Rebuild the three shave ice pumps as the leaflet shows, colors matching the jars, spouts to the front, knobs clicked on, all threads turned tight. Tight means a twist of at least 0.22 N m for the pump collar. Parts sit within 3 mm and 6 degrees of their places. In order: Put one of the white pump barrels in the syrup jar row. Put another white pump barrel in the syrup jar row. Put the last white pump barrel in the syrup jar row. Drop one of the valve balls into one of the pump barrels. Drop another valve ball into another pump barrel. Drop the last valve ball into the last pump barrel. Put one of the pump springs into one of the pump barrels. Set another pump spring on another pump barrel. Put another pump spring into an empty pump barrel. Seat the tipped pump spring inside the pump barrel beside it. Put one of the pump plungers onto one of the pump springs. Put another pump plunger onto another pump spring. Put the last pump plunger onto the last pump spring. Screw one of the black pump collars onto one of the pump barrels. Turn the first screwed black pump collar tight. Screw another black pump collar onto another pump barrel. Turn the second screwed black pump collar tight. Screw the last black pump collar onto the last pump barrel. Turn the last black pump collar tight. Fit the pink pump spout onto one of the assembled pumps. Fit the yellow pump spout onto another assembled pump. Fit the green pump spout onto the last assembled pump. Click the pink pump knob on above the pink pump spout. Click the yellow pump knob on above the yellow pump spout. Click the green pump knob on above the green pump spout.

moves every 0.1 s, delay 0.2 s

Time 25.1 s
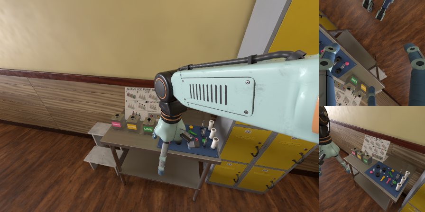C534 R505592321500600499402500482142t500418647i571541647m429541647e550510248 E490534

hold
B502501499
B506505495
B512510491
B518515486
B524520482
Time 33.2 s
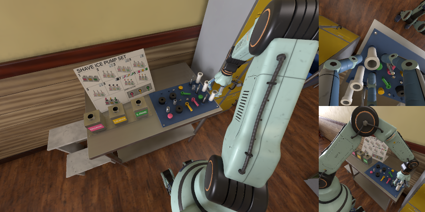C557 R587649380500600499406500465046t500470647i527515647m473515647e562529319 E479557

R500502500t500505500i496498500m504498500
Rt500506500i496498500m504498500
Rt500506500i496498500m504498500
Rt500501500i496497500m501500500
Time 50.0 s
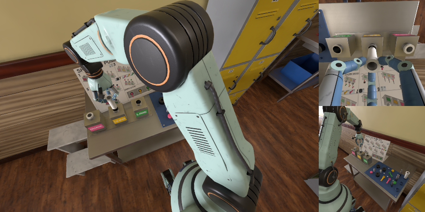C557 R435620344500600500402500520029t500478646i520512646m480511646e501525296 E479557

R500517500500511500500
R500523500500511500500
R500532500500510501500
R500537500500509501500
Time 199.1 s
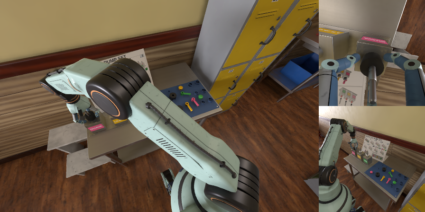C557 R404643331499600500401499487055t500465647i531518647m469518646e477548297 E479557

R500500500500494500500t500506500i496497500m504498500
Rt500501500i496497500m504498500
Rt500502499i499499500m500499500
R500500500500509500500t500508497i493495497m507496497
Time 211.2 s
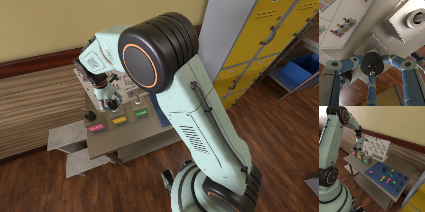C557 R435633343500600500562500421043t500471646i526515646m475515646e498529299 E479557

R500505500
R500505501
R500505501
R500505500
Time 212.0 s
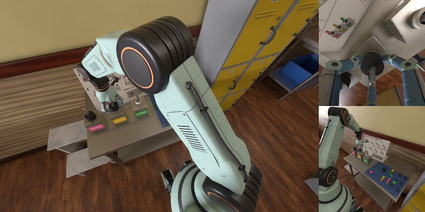C557 R435638344500600500562500421043t500471646i526515646m475515646e496531300 E479557

R500505500
R500505500
R500505500
R500505500m517489492
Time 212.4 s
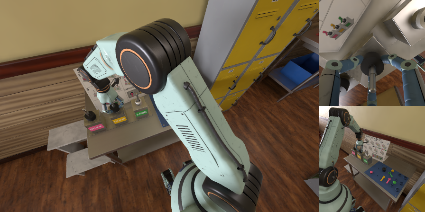C557 R435641344500600500562500421043t500471646i526515646m475515646e496532301 E479557

R500500500
hold
hold
hold
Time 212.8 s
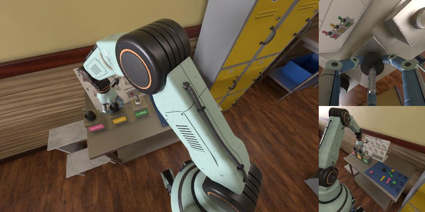C557 R435641344500600500562500421043t500471646i526515646m475515646e495532301 E479557

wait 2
R500500500500523500500
R500500500500546500500
R500500500500553500500i482491493m517490493
R500501500500554500500
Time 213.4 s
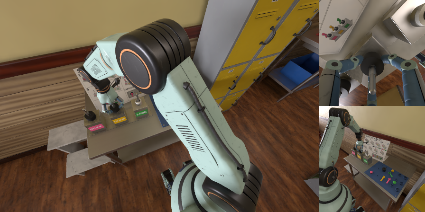C557 R435641344500600500558500419043t500471646i526515646m475515646e495532301 E479557

R500501500500555500500
R500500500500554500500
R500500500500555500500
R500501500500554501500
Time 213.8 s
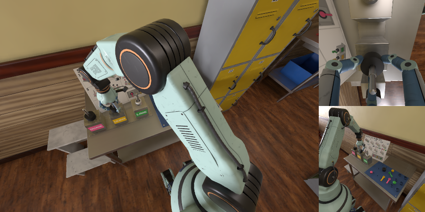C557 R435641344500600500472500404043t500471646i526515646m475515646e495532301 E479557

R500501500500555501500
R500500500500554500500
R500500500499554500500
R500501500500554500500
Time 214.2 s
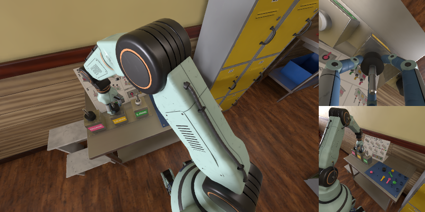C557 R435641344500600500410500456043t500471646i526515646m474515646e495532301 E479557

R500501500500555500500
R500500499500555501500
R500500500500554501500
R500501500500554500500
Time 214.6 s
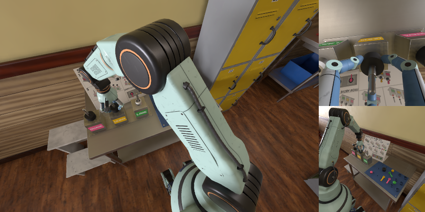C557 R435641344501600500407501536043t500471646i526515646m474515646e495532301 E479557

R500501500500555500500
R500500500500554500500
R500500500500554500500
R500501500500555500500
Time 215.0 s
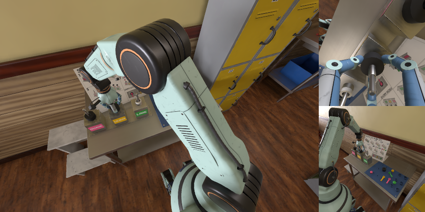C557 R435641343500600500463500593043t500471646i526516646m474515646e496532301 E479557

R500501500500555500500
R500500500500554500500
R500501500500554500500
R500501500501554500500
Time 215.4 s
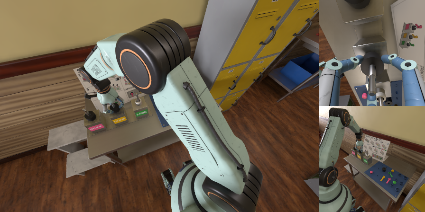C557 R435641343500600499543500590043t500471646i526516646m474515646e495532301 E479557

R500500500501554500500
R500501500500554500500t500511496i486492495m514493495
R500501500500555500500t500504499i495497499m505497499
R500500500500551500500t500499500i501501500m499500500
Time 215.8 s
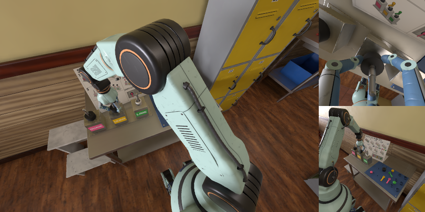C557 R435641343500600500595500530043t500471646i526516646m474515646e495532301 E479557

R500501500500532500500t500497500i502502500m497501500
R500501500500511500500t500495500i504503500m496502500
Rt500493500i506504500m494504500
Ri504502500m495503500
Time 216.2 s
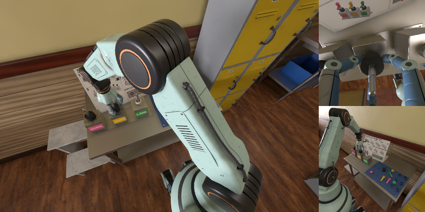C557 R435641343500600500593500463047t500469647i528516647m473516647e495532301 E479557

Rt500497500m497502500
R500500500500493500500
R500500501500473500500
R501500501500454500500
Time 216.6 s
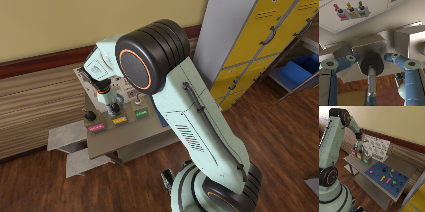C557 R435642343500600500592500462059t500462647i533519647m468519647e495532301 E479557

R501500500500446500500
R500500500500446500500
R499500500500446500500
R500500500500445500500
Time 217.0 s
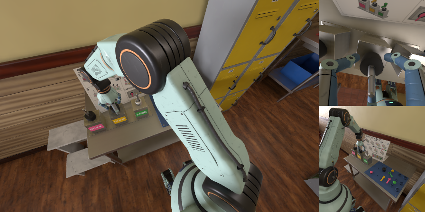C557 R435642343500600500598500520059t500462647i533519647m467519647e495532301 E479557

R500500500500445500500
R500500500500445500500
R500500500500446500500
R500500500500445500500
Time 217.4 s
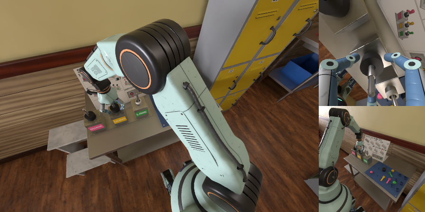C557 R435642343500600500551500586059t500462647i533519647m467519647e495532301 E479557

R500500500500445500500
R500500500500446500500
R500500500500446499500
R500500500500445499500
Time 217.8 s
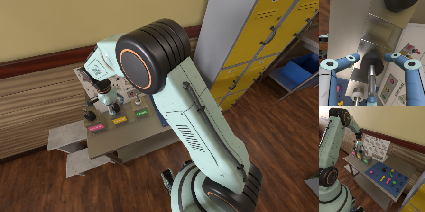C557 R435642343500600500471500596059t500462647i533519647m467519647e495532301 E479557

R500500500500445500500
R500500500500446500500
R500500500500445500500
R500500500500445500500
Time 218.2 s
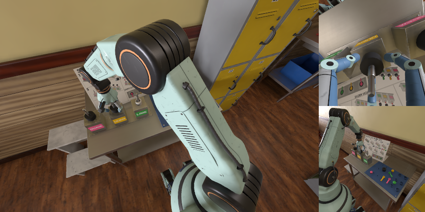C557 R435642343500600500410500544059t500462647i533519647m467519647e495532301 E479557

R500500500500445500500
R500500500500445500500
R500500500500446500500
R500500500500446500500
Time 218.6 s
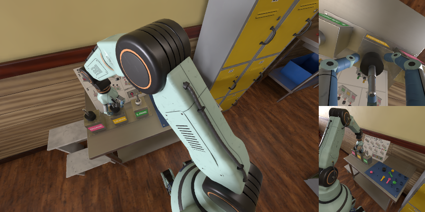C557 R435642343500600500404500473059t500462647i533519647m467519647e495532301 E479557

R500500500501445500500
R500500500501445500500
R500500500500446499500
R500500500500446499500t500505500i495497500m505497500
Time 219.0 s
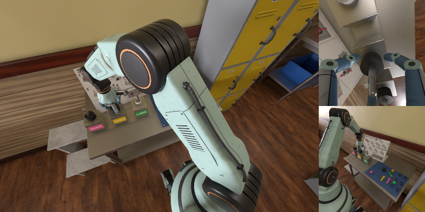C557 R435642344500600500465500406059t500462647i533519647m467519647e496532301 E479557

R500500500500445500500
R500500500500452500500t500505500
R500500500500473500500t500505500i495497500m505497500
Rt500505500i495497500m505497500
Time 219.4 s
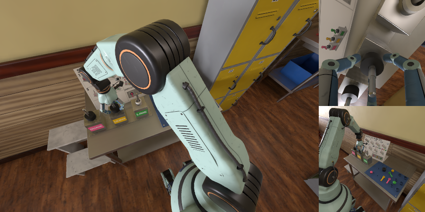C557 R435642343500600500546500411052t500466647i530517647m471517647e495533301 E479557

Rt500505500i495497500m505497500
Rt500504499i494497498m505497498
R500500500500507500500t500509497i488493495m512493495
R500500500500527500500t500514494i481489491m519489491
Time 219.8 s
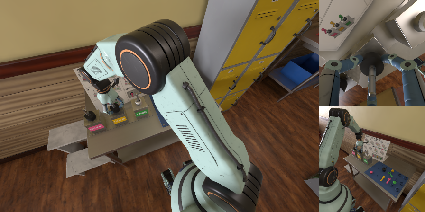C557 R435642344500600500565500424045t500470647i527516647m473515647e495533301 E479557

R500500500500546500500t500514494
R500500500500554500500
R500500500500555500500
R500500500500555501500
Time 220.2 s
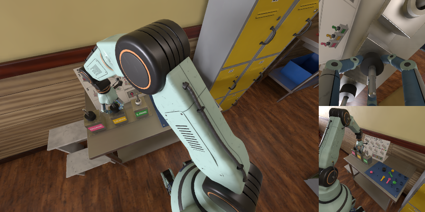C557 R435642343500600500543500410043t500471646i526515647m474515647e495533301 E479557

R500500500500555501500
R500500500500555500500
R500500500500555500500
R500499500500555500500
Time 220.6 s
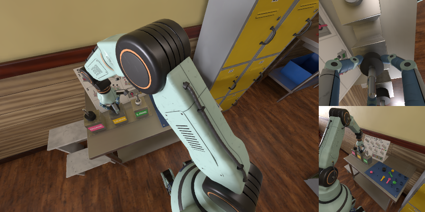C557 R435642343500600500452500412043t500471646i526514646m475515646e495532301 E479557

R500499500500554500500
R500500500500554500500
R500500500500555500500
R500500500500555500500
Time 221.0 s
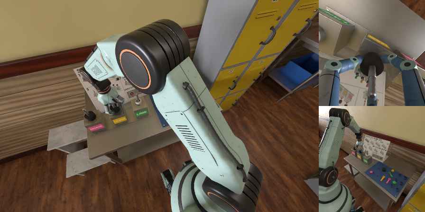C557 R435642343500600500403500476043t500471646i526514647m475515646e495533301 E479557

R500500500500556500500
R500500500500555501500
R500500500500555501500
R500499500500554500500
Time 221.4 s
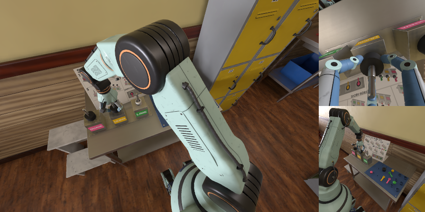C557 R435642343500600500417501555043t500471646i526514646m474515646e495533301 E479557

R500499500500555500500
R500500500500555500500
R500500500500555500500
R500500500500555500500
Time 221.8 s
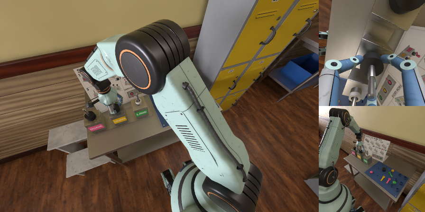C557 R435642343500600500485500599043t500471646i526514646m474515646e495533301 E479557

R500500500500555500500
R500500500500555500500
R500500500500555500500
R500499500500555500500
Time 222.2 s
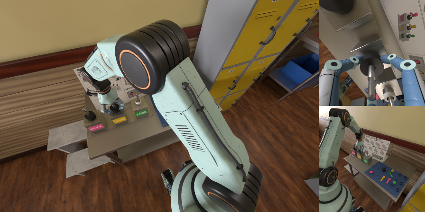C557 R435642343500600500563500578043t500471646i526514646m474515646e495533301 E479557

R500499500500554500500t500509497i488494495m512493495
R500500500500555500500t500502499i497499499m503498499
R500500500501548500500t500498500i501501500m499501500
R500499500501527500500t500496500i503502500m497502500
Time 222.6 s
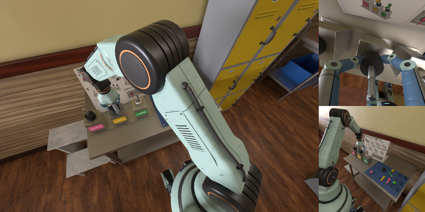C557 R435642343500600499600500506043t500470646i526515646m474515646e495533301 E479557

R500500500500509500500t500494500i506503500m494503500
Rt500494500i506504500m494503500
Rt500496500i504502500m496502500
R500500500500493500500
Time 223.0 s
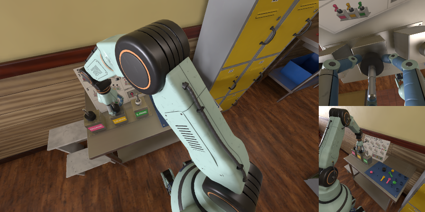C557 R435642343500600500592500462049t500467646i528516647m472517647e495533301 E479557

R500500500500472500500
R500500500500453500500
R500500500500446500500
R500500500500445500500
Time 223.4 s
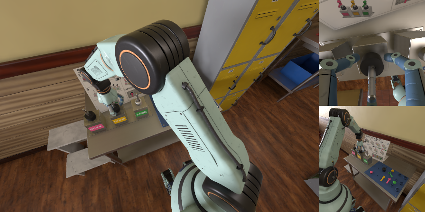C557 R435642344500600500598500479059t500462646i533519647m467519647e495533301 E479557

R500500500500446500500
R500500500500446500500
R500500500500445500500
R500500500500445500500
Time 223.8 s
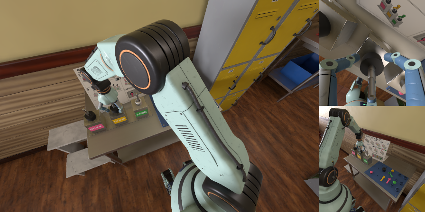C557 R435642344500600500582500557059t500462646i533518647m467519647e495533301 E479557

R500500500500446500500
R500500500500445500500
R500499500500445499500
R500499500500445499500
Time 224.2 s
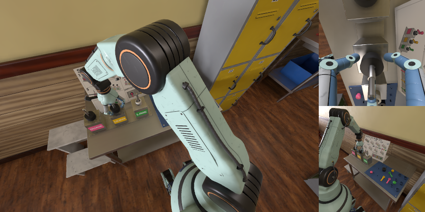C557 R435642343500600500513500599059t500462646i533518647m467519647e495533301 E479557

R500500500500445500500
R500501500500445500500
R500500500500446500500
R500500500500446500500
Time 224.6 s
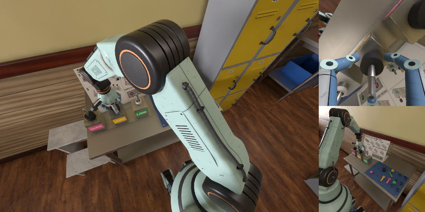C557 R435642343500600500435500576059t500462646i533518647m467519647e495533301 E479557

R500500500500445500500
R500500500500445499500
R500500500500446499500
R500500500500445500500
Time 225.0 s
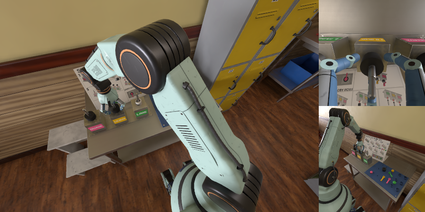C557 R435642343500600500400500503059t500462646i533518647m467519647e495533301 E479557

R500500500500445500500
R500500500500446500500
R500500500500446500500
R500500500500445500500
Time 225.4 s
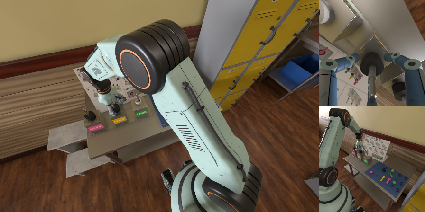C557 R435642344500600500430500428059t500462646i533518647m467519647e495533301 E479557

R500500500500445500500
R500500500500445500500t500504500i495498500m504497500
R500500500501446500500
R500500500501452500500t500504500i495498500m505497500
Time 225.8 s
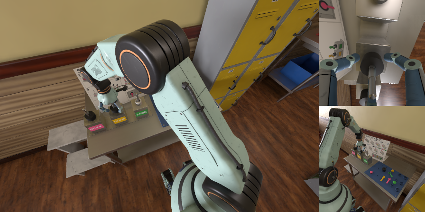C557 R435642344500600499506499400059t500462646i533518647m467519647e495533301 E479557

R500500499500473500500t500504500i495497500m505498500
R500500500t500504500i496497500m505498500
R500500500500499500500t500504500i495497500m505498500
Rt500500501i498499499m502499499
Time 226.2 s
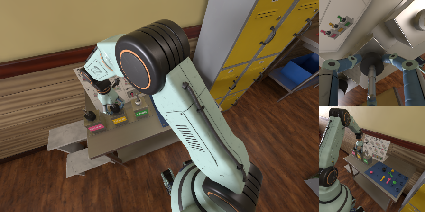C557 R435642343500600500565500424049t500467646i528516647m472516647e495533301 E479557

R500500500500507500500t500505499i491495497m509495497
R500500500500528500500t500511496i485491493m515491493
R500500500500547500500t500515494i481489491m518489491
R500500501500553500500t500514495i481490492m518489492
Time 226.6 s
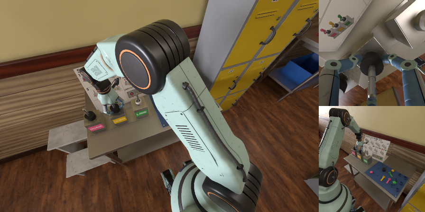C557 R435642343500600500565500424046t500468647i527515647m474515647e495533301 E479557

R500500501500555500500t500513495
R500500500500555500500
R500500500500555500500
R500500500500555500500
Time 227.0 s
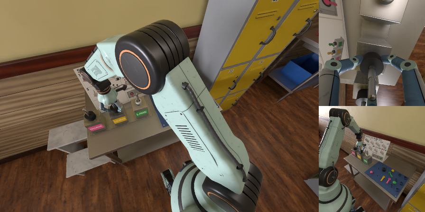C557 R435642343500600500492500400043t500470646i526515646m475515646e495533301 E479557

R500500500500556501500
R501500500500555501500
R501500500500554500500
R500500500500555500500
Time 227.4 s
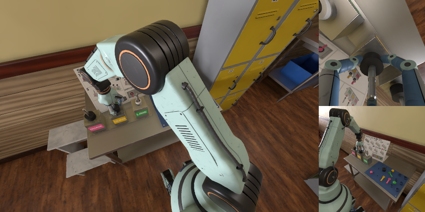C557 R435643343500600500420500439043t500470646i526515646m475515646e495533301 E479557

R500500500500555500500
R500500500500555500500
R500500500500555500500
R500500500500554501500
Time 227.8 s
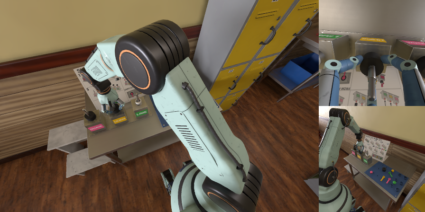C557 R435643343500600500402500518043t500470646i525515646m475515646e495533301 E479557

R500500500500555501500
R500500500500555500500
R500500500500555500500
R500500500500554500500
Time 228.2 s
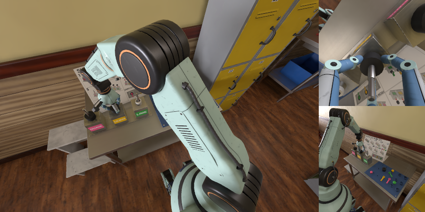C557 R435643343500600500446500584043t500470646i525515646m475515646e495533301 E479557

R500500500500555500500
R500500500500555501500
R500500500500555501500
R500500500500555500500
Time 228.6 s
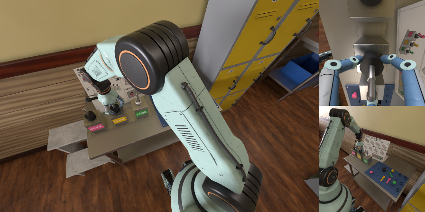C557 R435643344501600500526500596043t500470646i525515646m475515646e495533301 E479557

R500500500500555500500
R500500500500555500500
R500500500500554500500t500509498i488494496m512493496
R500500500500554500500t500502499i497498499m503498499
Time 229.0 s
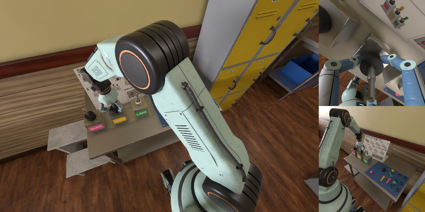C557 R435643344500600500589500545043t500470646i525515646m475515646e495533301 E479557

R500500500500549500500t500498500i501501500m499501500
R500500500500528500500t500497500i503502500m497502500
Rt500494500i506504500m494503500
Rt500494500i506504500m494503500
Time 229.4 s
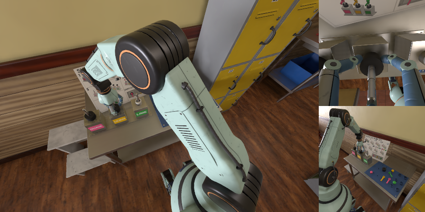C557 R435643343500600500595500469046t500469646i526515647m474515647e495533301 E479557

Rt500496500i504502500
R500500500500494500500m498501500
R500500500500475500500
R500500500500458500500
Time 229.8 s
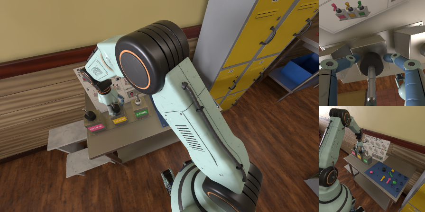C557 R435643343500600500592500462059t500462646i532519647m468519647e495533301 E479557

R500500500500451500500
R500500500500450500500
R500500500500450500500
R500500500500450500500
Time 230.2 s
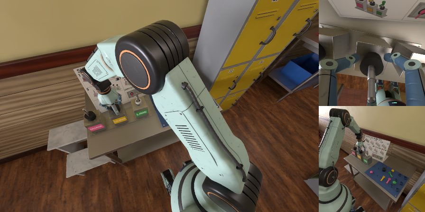C557 R435643343500600500599500514059t500462646i532519647m467519647e495533301 E479557

R500500500500450500500
R500500500500450500500
R500500500500451500500
R500500500500450500500
